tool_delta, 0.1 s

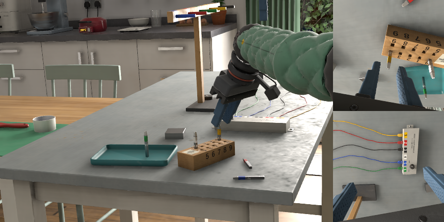R 268 100 1546, 0 100 0, -20 0 -98, 110. L 111 318 1245, -33 87 37, -74 0 -67, 28. Camera 407, -1 23 97, 100 6 0

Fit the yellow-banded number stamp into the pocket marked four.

R500500500500500500500 L489500457500500500500
